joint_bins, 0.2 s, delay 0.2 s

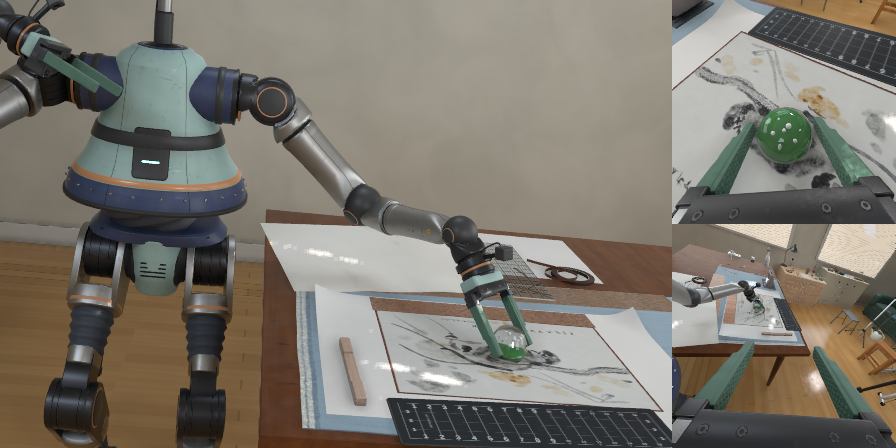R joints 58 33 -13 130 -89 85 -4, 369 -57 407, 32 87 -38, 94 -25 21, 80. L joints 7 45 26 72 -149 56 7, 455 701 30, 55 42 -72, 61 -79 0, 79. Torso joints 279. Camera 1787 207 669, -94 10 -31, 7 99 12

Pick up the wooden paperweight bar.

125 127 123 132 120 126 133 255 123 130 132 138 129 136 132 254 128
